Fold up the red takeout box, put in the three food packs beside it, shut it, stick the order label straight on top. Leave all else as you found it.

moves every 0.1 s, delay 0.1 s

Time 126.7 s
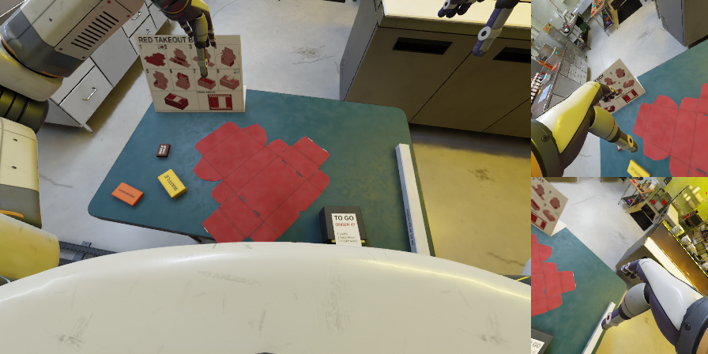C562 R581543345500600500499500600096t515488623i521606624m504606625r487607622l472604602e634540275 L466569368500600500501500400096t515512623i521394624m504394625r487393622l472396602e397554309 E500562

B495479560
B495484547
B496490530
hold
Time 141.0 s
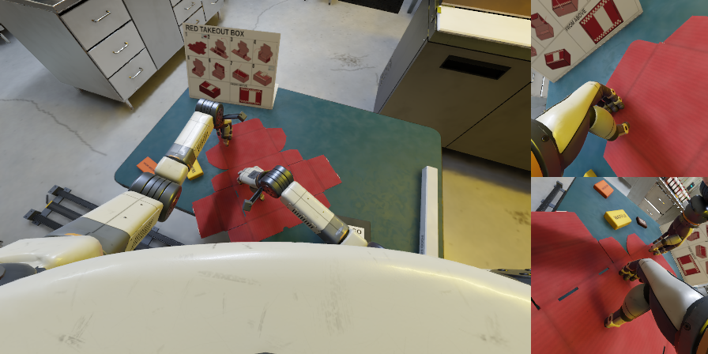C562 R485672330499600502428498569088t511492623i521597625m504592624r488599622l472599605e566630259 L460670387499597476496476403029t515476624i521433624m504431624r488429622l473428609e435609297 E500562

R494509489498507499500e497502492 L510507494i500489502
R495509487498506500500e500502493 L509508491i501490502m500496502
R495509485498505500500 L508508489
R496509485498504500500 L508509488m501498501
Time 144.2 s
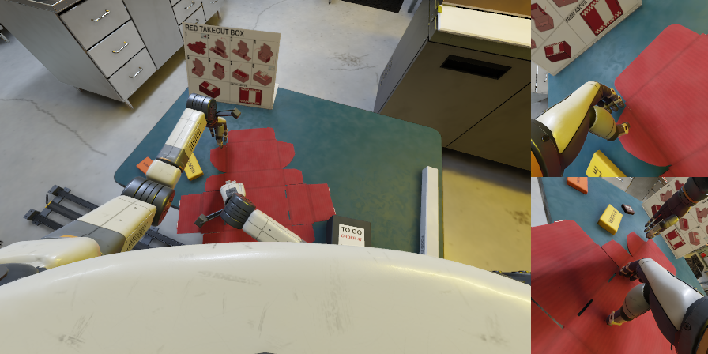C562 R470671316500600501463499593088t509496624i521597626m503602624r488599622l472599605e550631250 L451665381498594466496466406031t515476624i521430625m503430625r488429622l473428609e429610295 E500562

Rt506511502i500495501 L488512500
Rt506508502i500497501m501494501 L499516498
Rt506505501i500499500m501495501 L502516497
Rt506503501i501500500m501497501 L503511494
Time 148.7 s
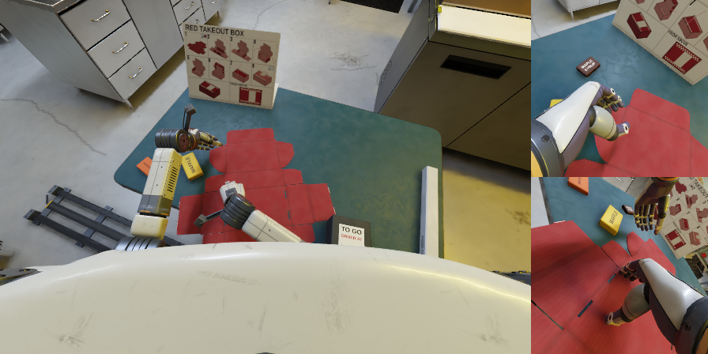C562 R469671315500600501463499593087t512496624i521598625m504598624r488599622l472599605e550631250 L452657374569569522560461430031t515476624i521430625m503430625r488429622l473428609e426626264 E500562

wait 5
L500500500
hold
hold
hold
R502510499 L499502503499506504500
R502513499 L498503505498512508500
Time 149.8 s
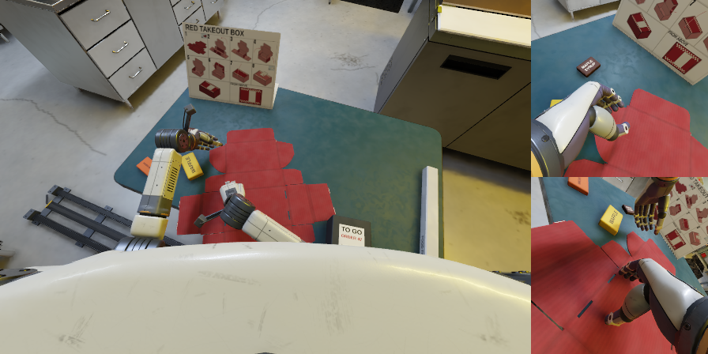C562 R469671315500600501463499593087t512496624i521598625m504598624r488599622l472599605e550631250 L452657374569569522560461430031t515476624i521430625m503430625r488429622l473428609e426626263 E500562

L497504507497516511500
L498505507496517512500
L498504507496517512500
R502513498 L497503507497517512500
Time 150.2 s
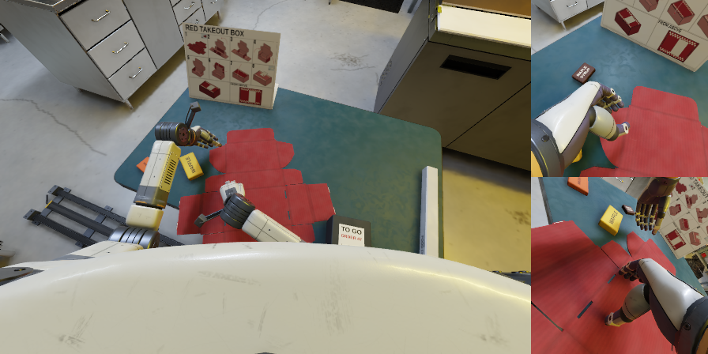C562 R469671316500600501463499593088t511495624i521598625m504597624r488599622l472599605e550631250 L451659375563578507551466421031t515476624i521430625m503430625r488429622l473428609e422623270 E500562

L497504506497516511500
L498504506497516511500
L499504507496517511500
L499504507496517512500
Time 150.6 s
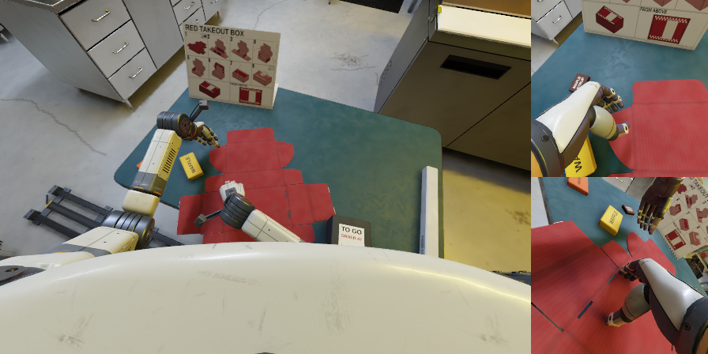C562 R469671316500600501463499593088t511495624i521598625m504597624r488599622l472599605e550631250 L450660377548587490537469412031t515476624i521430625m503430625r488429622l473428609e419617280 E500562

L498505507497517512500
L498505506497516511500
L499505506497516511500
L499504506497516511500
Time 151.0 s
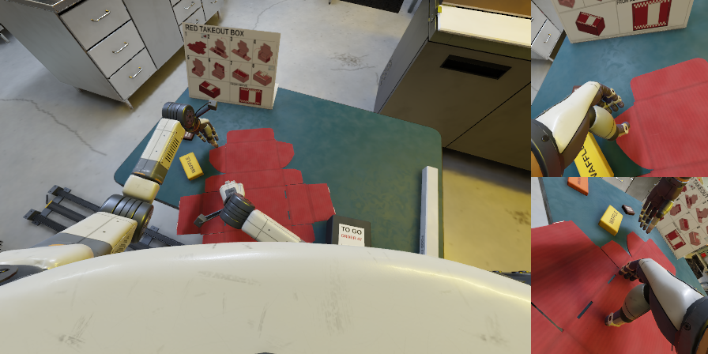C562 R469671316500600501463499593088t511495624i521598625m504597624r488599622l472599605e550631250 L449662378533592478523470407031t515476624i521430625m503430625r488429622l473428609e418614285 E500562

L500505506497517512500
L499505505497517511500
L500505505496517511500
L499506505497515511500
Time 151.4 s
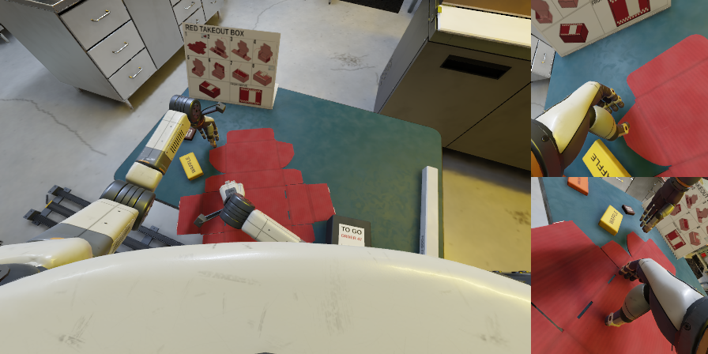C562 R469671316500600501463499593088t511494624i521598625m504597624r488599622l472599605e549631250 L448664380511594468505468405031t515476624i521430625m503430625r488429622l473428609e420608293 E500562

L500509503498510507500
L500514500
L501517498
L501516498500500500500
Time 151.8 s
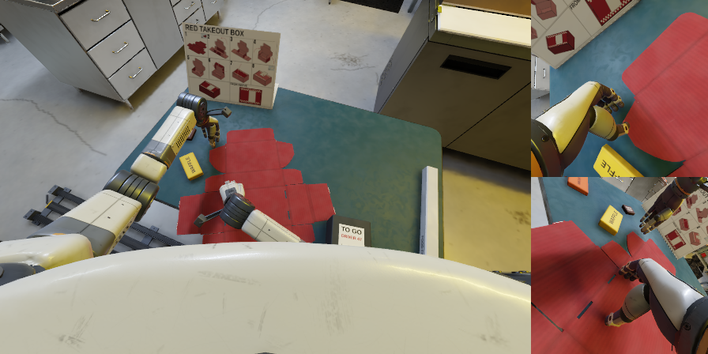C562 R469671316500600501463499593088t511495624i521598625m504597624r488599622l472599605e549631250 L447667380499594465497465406031t515476624i521430625m503430625r488429622l473428609e422607295 E500562

L501511499
L500505500
hold
hold
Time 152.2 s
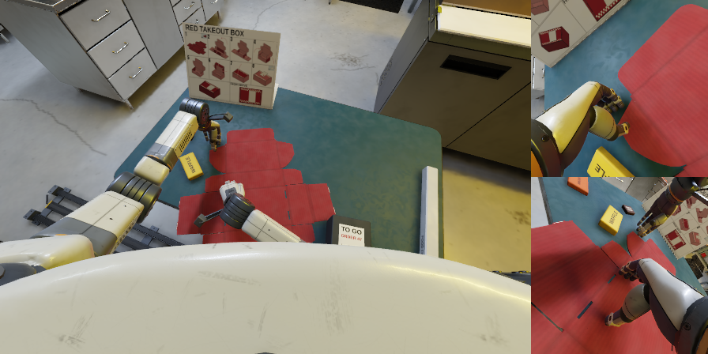C562 R469671316500600501463499593088t511495624i521598625m504597624r488599622l472599605e549631250 L448670380499594466497466406031t515476624i521431625m503430625r488429622l473428609e423608295 E500562

hold
L502503496
L504503491
L505503487
L505502487i501498501
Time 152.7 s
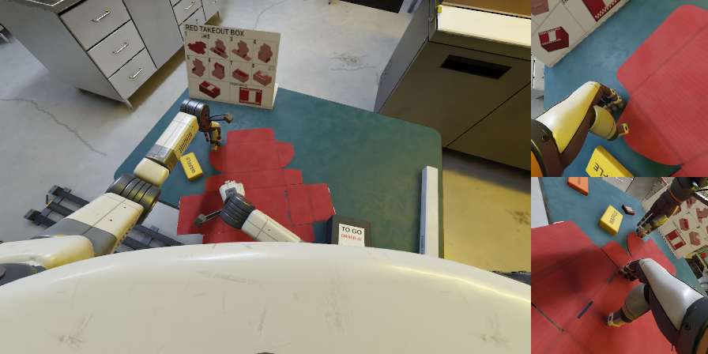C562 R469671316500600501463499593088t511494624i521598625m504597624r488599622l472599605e549631250 L449670378499594466497466406031t515476624i521431625m503430625r488429622l473428609e423609294 E500562

L504497490
L503494493
L503495496i502507499
Li502511498
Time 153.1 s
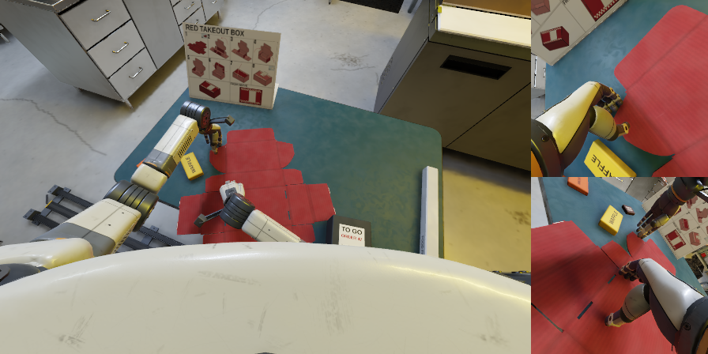C562 R469671316500600501463499593088t511494624i521598625m503596624r488599622l472599605e550631250 L449668375499594466497466406035t515476624i520421627m503430625r488429622l473428609e421611291 E500562

Li502512498
Li502514498
L503501498i501516498
L502500498498501495500i501517497
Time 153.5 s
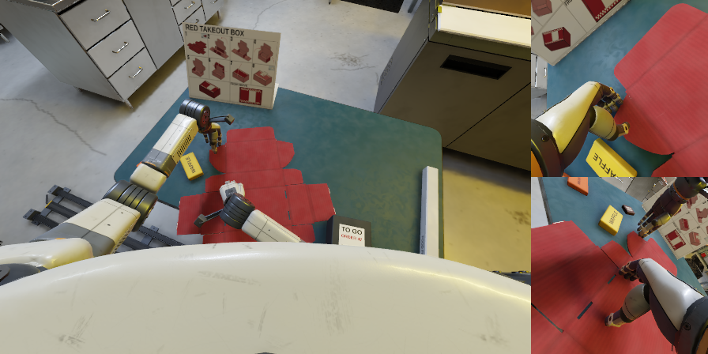C562 R469671316500600501463499593088t511494624i521598625m503596624r488599622l472599605e550631250 L449667375499594466498466406035t515476624i521422626m503430625r488429622l473428609e421611291 E500562

L500498499495501488500i501518497
L498496498493501482500i501519496
L498496498492500479500i501520496
L498496497492500479500i501521495
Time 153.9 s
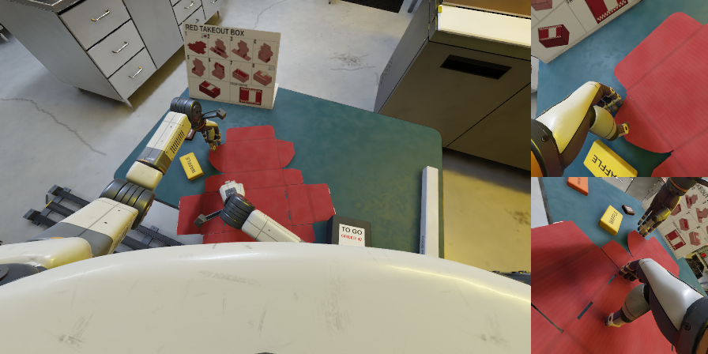C562 R469671316500600501463499593088t511494624i521598625m503596624r488599622l472599605e550631249 L448665375515591462492462408034t515476624i521424626m503430625r488429622l473428609e419609291 E500562

L499497497491501478500i501522495
L500498496492499479500i501522495
L501501495493495481500i500522494
L502503493494491484500i500521494
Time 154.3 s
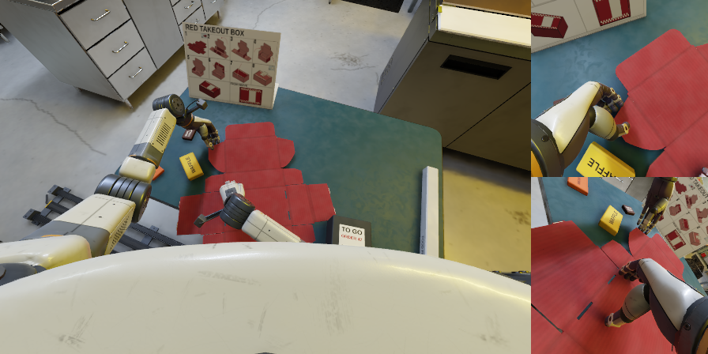C562 R469671315500600501463499593088t511493623i521598625m503596624r488599622l472599605e550631249 L447663376539581457485459410032t515476624i521428625m503430625r488429622l473428609e419607293 E500562

R503513497 L502504491494490485500i500521494
L502505491494489485500i500519495
L502506491494490485500
L503506492495492487500
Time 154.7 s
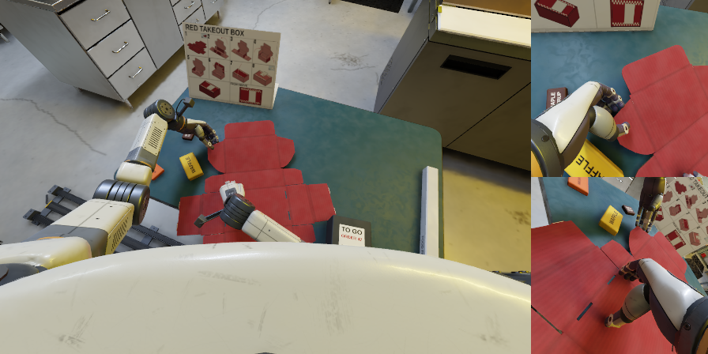C562 R469671316500600501463498593089t511493623i521598625m504595624r488599622l472599605e550631249 L447663376560570461492457410030t515476624i522432625m503430625r488429622l473428609e418609291 E500562

L504505492i499517496
L505504493497500497500
Li498516496
hold
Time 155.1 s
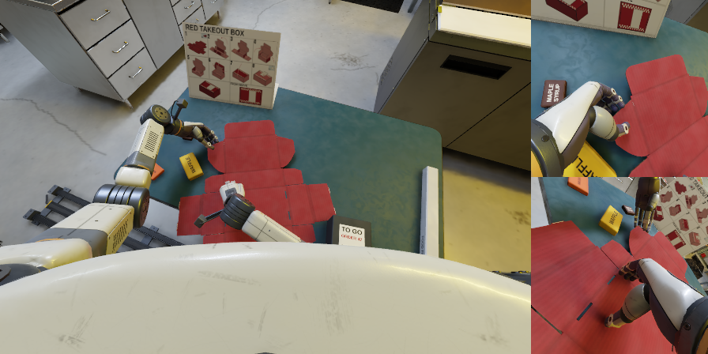C562 R469671316500600501463498593089t511492623i521598625m504595624r488599622l472599605e550631249 L447663375566565463494456410030t515476624i522432625m503430625r488429622l473428609e418610290 E500562

L506505493498501499500
L506505492498495499500i499516496
L506505490497488499500i499515496
L506505489497483499500i500515496
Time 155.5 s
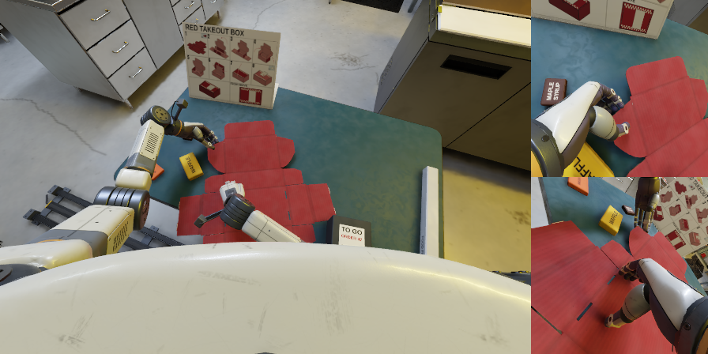C562 R469671315500600501463498593089t511492623i521597625m504595624r488599622l472599605e550631249 L447663375568565466498456410030t515476624i521432625m503430625r488429622l473428609e418611289 E500562

L507504489496481498500i500515496
L507504490496481498500e499516472
L507504490497481498500i499515496
L507505490497482499500m501500500
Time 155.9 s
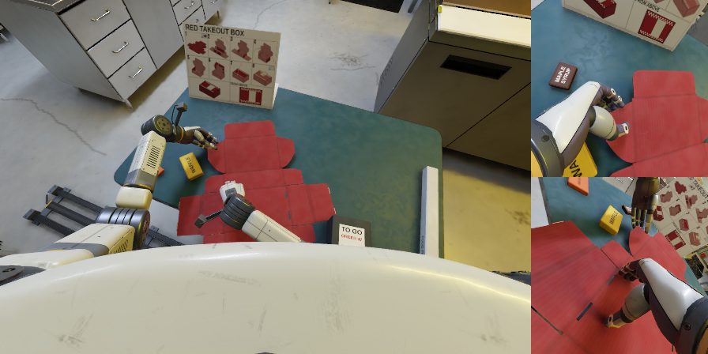C562 R469672316500600501463498593089t511492623i521597625m504595624r488599622l472599605e550631249 L449663374576563486523454414031t515476624i522431626m503429625r488429622l473428609e417618276 E500562

L507504490497482499500m501501500
L507502492498484499500
L506500494499486500500i498515496m500503500
L505500495500489501500
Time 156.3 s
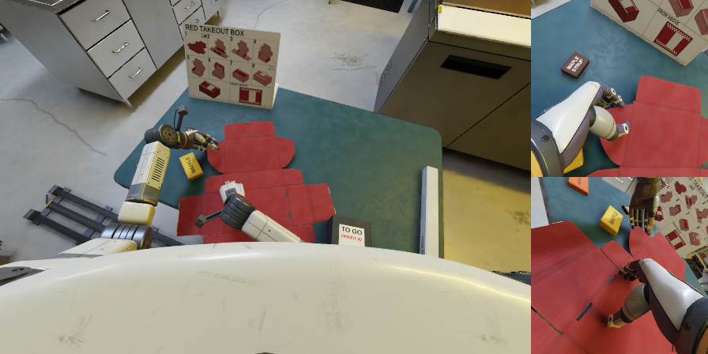C562 R469672315499600502463498593089t511492623i521598625m504595624r488599622l472599605e550631249 L449662373578563502540453421032t515476624i522431626m504428626r488429622l473428609e419622270 E500562

L505498496500489502500m500504499
L506492494502487505500i498514496
L506486493503485507500i498513496
L505489493503489506500i499511497m500504499
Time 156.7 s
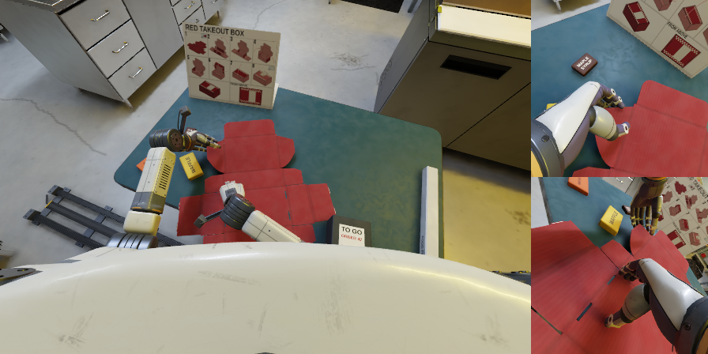C562 R469672316499600502463498593089t511492623i521598625m504595624r488599622l472599605e550631249 L450658373571567519557460428030t515476624i521434625m504429626r488429622l473428609e423626263 E500562

L504496496i499510497
Li499509497
Li499508498m501504499
Li499507498
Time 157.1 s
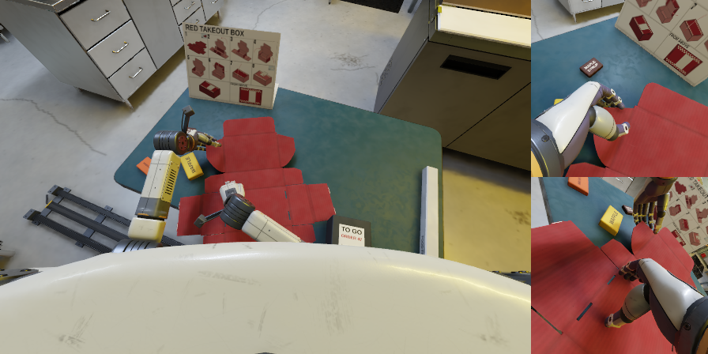C562 R469672316500600502463498593089t511492623i521598625m504595624r488599622l472599605e550631249 L451657373569569523561463430029t515476624i521435624m504429626r488429622l473428609e425627262 E500562

L503503499495500502500i499506498
L504504501489499507500i499505498
L506505503484498512500m500505498
L507506504482498514500i499504499
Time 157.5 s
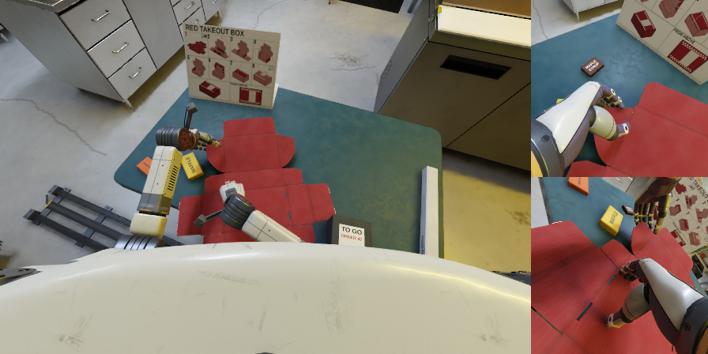C562 R469672316500600502463498593089t511492623i521598625m504595624r488599622l472599605e550631250 L451658374563576517565461435030t515476624i521434624m504429626r488429622l473428609e426625267 E500562

L507506504482498515500i499503500e501484537
L506506504482498515500i499502500e500481538
L505506504482498515500i499502500e501479540
L506506505481497515500m500506498e506477541
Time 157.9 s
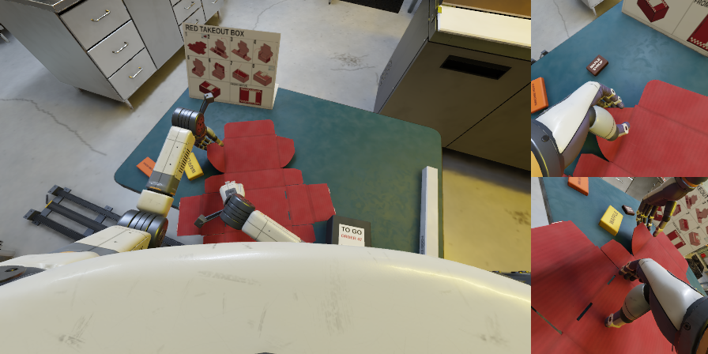C562 R469672316500600502463498593089t511492623i521598625m504595624r488599622l472599605e550631250 L452660375549587503573461445030t515476624i521433625m504429625r488429622l472427609e426621277 E500562

L505505503485502513500i500502500e505480532
L503502499491510508500i500501500e499488517
L501501495497518504500
L501501493499521502500i499500501
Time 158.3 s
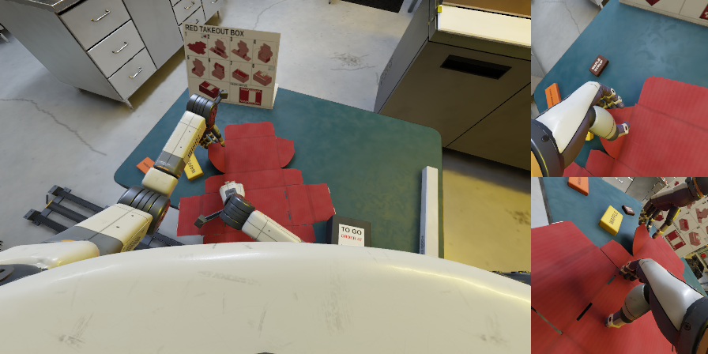C562 R469672315499600501463498593089t511492623i521598625m504595624r488599622l472599605e550631249 L452661375535593487575463446030t515476624i521432625m504430625r488429622l472428609e427614289 E500562

L501502493499522501500
L501502492499522501500m501506498
L501503492499523501500m501507497
L501503491499522502500m501508497
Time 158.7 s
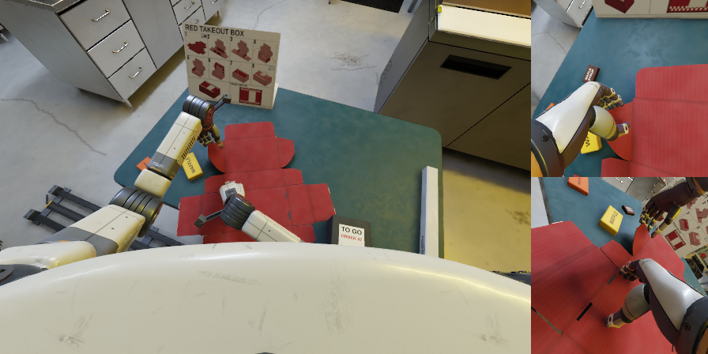C562 R469672315499600501463498593089t511492623i521598625m504595624r488599622l472599605e550631249 L452660374528594479558466426034t515476624i522426626m504428626r488429622l472428609e423613288 E500562

R503506498 L501503491498518501500i498508499
R503494499e502500502 Li498511498m500509496
R513486499e517500511 L502504495498504500500i499512498
R531483500499500500500e535499510 L502502498i500510498
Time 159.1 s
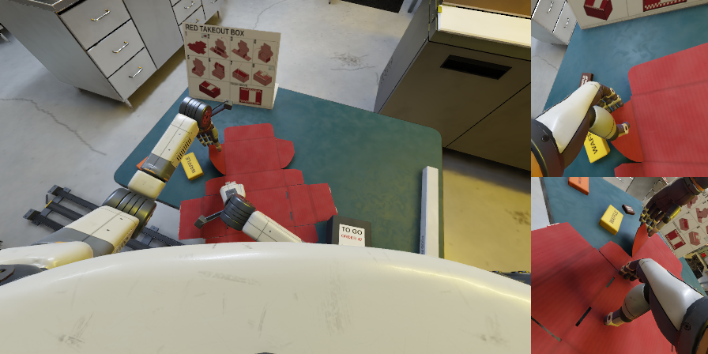C562 R471669315500600501463499593087t515496624i521598625m504598625r488599622l472599605e552631250 L453661371522594473543466417027t515476624i520433625m504434624r488429622l472428609e420613286 E500562

R549486498499499500500t500499500i500501500e549498502 Li500502500m500502499
R558489497499498500500t500499500e553497493 Li501496501m500495502
R556490496500498500500e549496485 Li501495501m500494502
R555490497500498500500e547493483 Lm500494502
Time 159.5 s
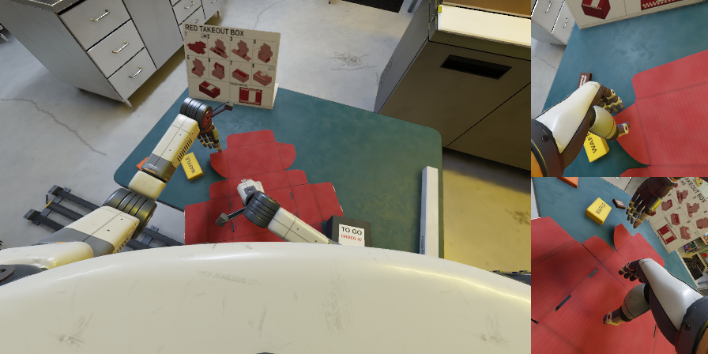C562 R490664314500600500461500592088t515495624i521599625m504598625r488599622l472599605e570630249 L452660371522594473543466416029t515476624i521432625m504433624r488429622l472428609e420613287 E500562

R555491498e548489486 Li500498500
R557493501500498500500
R557496503
R556498506500498500500
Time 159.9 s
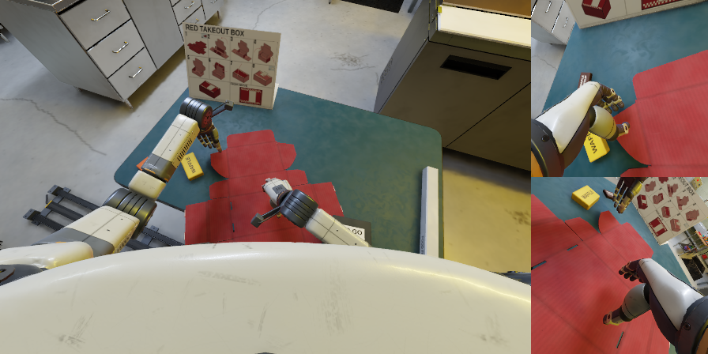C562 R511661314499600501459499591088t515495624i521599625m504598625r488599622l472599605e590625245 L453661371522594473543465417031t515476624i521431625m504430625r488429622l472428609e420613287 E500562

R556499508
R556500509499498499500
R556500509
R556501509500498500500
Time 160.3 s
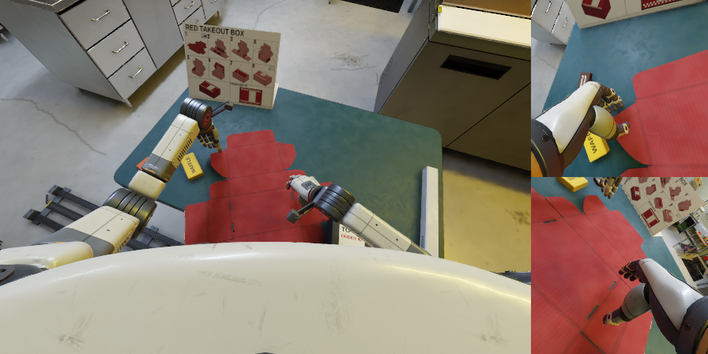C562 R532661317500600500457500590088t515495624i521599625m504598625r488599622l472599605e608615243 L453661371522594473543465417031t515476624i521431625m504430625r488429622l472428609e420613287 E500562

R553507508
R545519507500498500500
R531530505
R515537503
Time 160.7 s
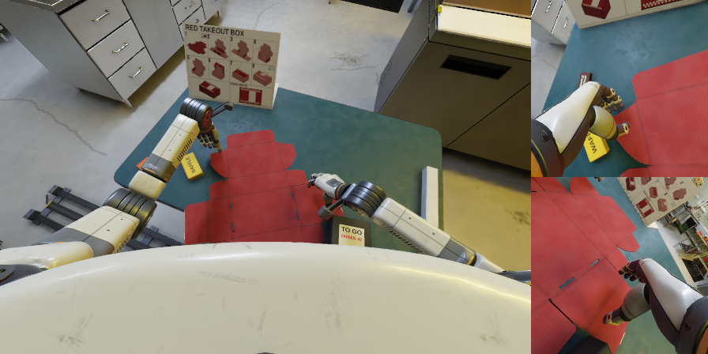C562 R549667320500600500455500589088t515495624i521599625m504598625r488599622l472599605e619605242 L452661371522594473543466416031t515476624i521430625m504430625r488429622l472428609e420613287 E500562

R504532500
hold
R501514497m500504501
Rm501504502
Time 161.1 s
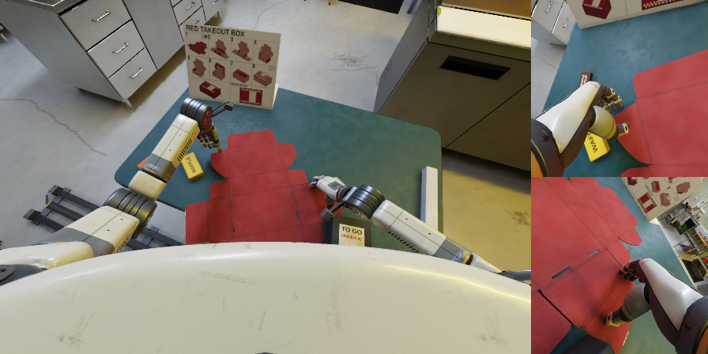C562 R551672322500600501455499589089t514493624i521599625m503595624r488599622l472599605e619606242 L453661371522594473543466416031t515476624i521430625m504430625r488429622l472428609e420613287 E500562

Rt501503501m501505502
Rm501506502
Rt501504501m501507502
Rt501504501m501508502 L501501502
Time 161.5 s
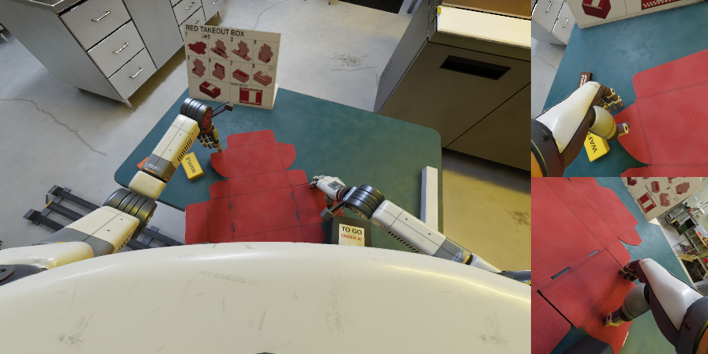C562 R551672322500600502455498589089t515493624i521599625m504595624r488599622l472599605e618606242 L453661371522594473543466416031t515476624i521430625m504430625r488429622l472428609e420613287 E500562

Rt501505501
Rm501509502
L501501502
Rt501505501m501510502
hold
R501513497t501505501m501511501 L500501503500501500500
R501502498m501512501 L499502504500503500500
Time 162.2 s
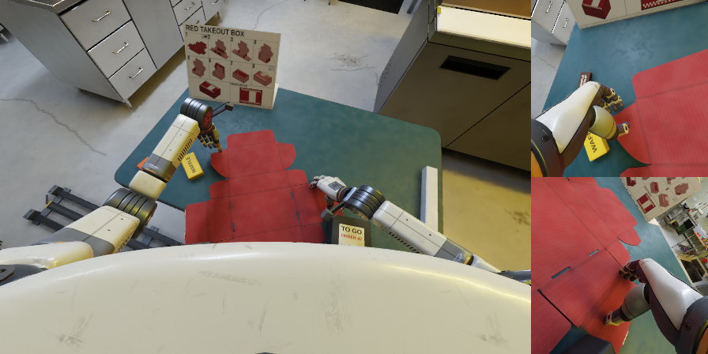C562 R551671322500600503455497589088t515494624i521599625m504596626r488599622l472599605e618606242 L453660372522594473543466416031t515476624i521430625m504430625r488429622l472428609e420613288 E500562

R498491498t502505500 L498503505499506501500
R482482497498494500500t501503500m501510500 L498504504499508501500
R464478495499488500500t500498499m500498499 L497502503499509501500
R450484490500484500500t499496500m499493499 L496502502500509501500
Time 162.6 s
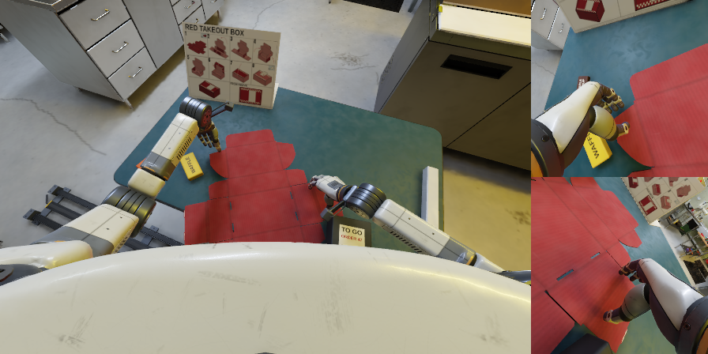C562 R545666319500600500449500586089t516499625i521599625m505607626r488599622l472599605e618606243 L452661372518594470535465413031t515476624i521430625m504430625r488429622l472428609e419612287 E500562

R447493489500484500500m499492499 L496502503500509501500
R447499489500484500500 L497503503500509502500
R447500490500484500500 L497503503500508502500
R447500489500484500500 L497504503500508501500
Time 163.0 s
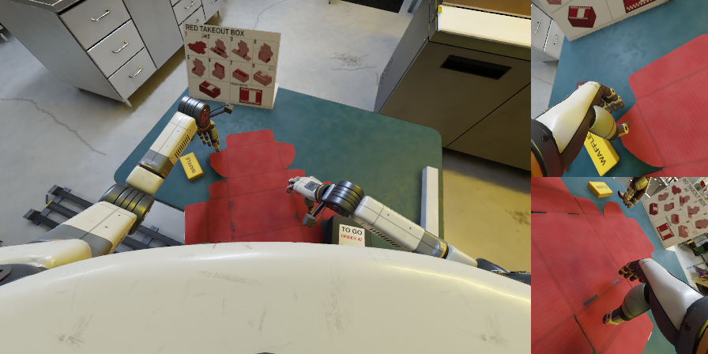C562 R528664316500600501434500575089t515495625i521599625m504599625r488599622l472599605e612611248 L451662373514594468526466410031t515476624i521430625m504430625r488429622l472428609e419611289 E500562

R447500489500484500500 L497503503500508501500
R447500489500484500500e471514525 L497503503500509501500
R448502489500484500500e469513525 L497503503500509501500
R451509490500486500500 L497503503499509501500
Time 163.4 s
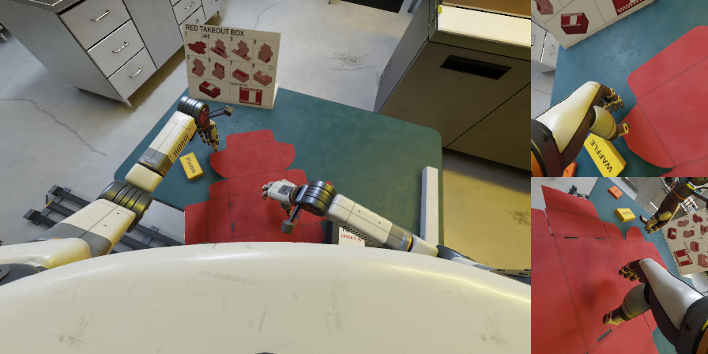C562 R508664312500600501420500560088t515495625i521599625m504599625r488599622l472599605e601618256 L449663374509594467517466408031t515476624i521430625m504430625r488429622l472428609e418610290 E500562

R458518491499489501500 L497503502499509501500
R474525494499494501500 L497503502500508502500
R488526498 L498503502500508501500
R493518505 L499501502500505501500
